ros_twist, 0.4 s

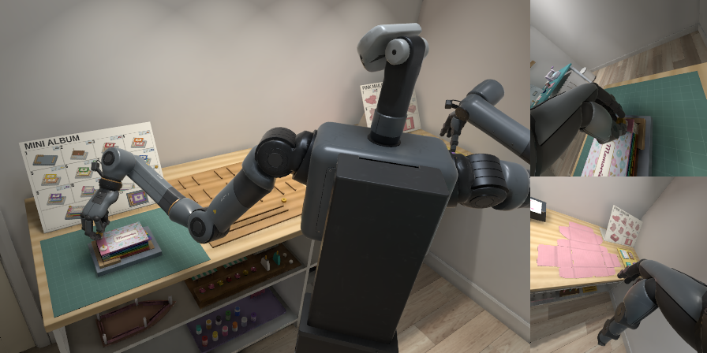R 539 -281 338, 0 0 -100, 100 0 0, 96, tips 17 -13 122, 29 106 123, 6 107 125, -18 107 121. L 53 740 86, 1 0 -100, 99 -15 1, 10, tips 17 -36 123, 25 -62 124, 6 -63 124, -13 -40 62. Base. Camera -700 114 847, 84 15 -52, 21 -97 7

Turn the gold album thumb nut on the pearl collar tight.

right_twist: {linear: {x: 0.000, y: 0.000, z: 0.000}, angular: {x: 0.00, y: 0.00, z: 0.00}}
right_gripper: {position: 0.096}
right_thumb: {thumb_x: 0.000, thumb_y: 0.000, thumb_z: 0.000}
right_index: {index_x: 0.000, index_y: 0.000, index_z: 0.000}
right_middle: {middle_x: 0.000, middle_y: 0.000, middle_z: 0.000}
right_ring: {ring_x: 0.000, ring_y: 0.000, ring_z: 0.000}
left_twist: {linear: {x: 0.002, y: -0.001, z: -0.001}, angular: {x: 0.01, y: 0.02, z: -2.08}}
left_gripper: {position: 0.000}
left_thumb: {thumb_x: 0.000, thumb_y: 0.000, thumb_z: 0.000}
left_index: {index_x: 0.000, index_y: 0.000, index_z: 0.000}
left_middle: {middle_x: 0.000, middle_y: 0.000, middle_z: 0.000}
left_ring: {ring_x: 0.000, ring_y: -0.003, ring_z: -0.011}
cmd_vel: {linear: {x: 0.000, y: 0.000}, angular: {z: 0.000}}
